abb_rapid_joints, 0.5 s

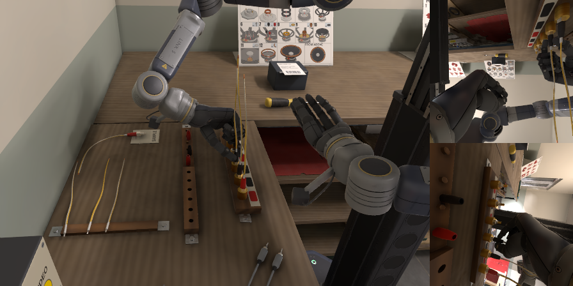R joints 17 81 -121 68 -37 95 -15, 316 -42 63, -48 62 -62, -79 -61 0, 1, tips 14 34 124, 16 56 125, 6 44 73, -10 41 65, -21 39 59. L joints -42 -46 20 127 106 -65 119, 202 -12 196, 34 -82 46, 48 57 66, 0, tips 15 -41 123, 22 -51 126, 4 -50 125, -12 -51 122, -27 -53 109. Torso joints 627. Base. Camera 466 542 493, -14 -82 -56, -99 15 3
T_ROB_R: MoveAbsJ [16.5,81.4,-120.7,68.4,-36.6,95.0,-15.5], vmax, fine, tool0;
T_ROB_R: g_MoveTo 1.1;
T_ROB_R: Set_thumb [14.5,34.0,124.0];
T_ROB_R: Set_index [16.4,56.5,125.3];
T_ROB_R: Set_middle [6.1,43.7,73.5];
T_ROB_R: Set_ring [-10.0,40.6,65.2];
T_ROB_R: Set_little [-21.4,39.2,58.9];
T_ROB_L: MoveAbsJ [-41.9,-45.9,19.9,127.1,105.6,-65.2,119.1], vmax, fine, tool0;
T_ROB_L: g_MoveTo 0.0;
T_ROB_L: Set_thumb [14.6,-41.3,123.5];
T_ROB_L: Set_index [21.5,-50.9,125.7];
T_ROB_L: Set_middle [4.5,-49.7,124.6];
T_ROB_L: Set_ring [-12.3,-51.1,121.7];
T_ROB_L: Set_little [-27.4,-52.9,109.4];
Set_torso [627.1];
Set_base [0.0,0.0,0.0];

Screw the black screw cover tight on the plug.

T_ROB_R: MoveAbsJ [51.8,81.2,-127.4,102.4,-29.9,45.8,5.6], vmax, fine, tool0;
T_ROB_R: g_MoveTo 0.6;
T_ROB_R: Set_thumb [16.5,41.9,121.7];
T_ROB_R: Set_index [16.8,48.9,123.0];
T_ROB_R: Set_middle [6.1,43.8,67.3];
T_ROB_R: Set_ring [-9.9,40.5,59.3];
T_ROB_R: Set_little [-20.3,40.2,54.6];
T_ROB_L: MoveAbsJ [-42.0,-45.9,20.0,127.1,105.6,-65.1,119.2], vmax, fine, tool0;
T_ROB_L: Set_thumb [14.7,-43.6,122.9];
T_ROB_L: Set_index [20.7,-47.7,124.7];
T_ROB_L: Set_middle [4.5,-49.2,124.4];
T_ROB_L: Set_ring [-12.3,-51.3,121.7];
T_ROB_L: Set_little [-27.1,-53.0,109.3];
Set_base [0.1,0.0,0.0];
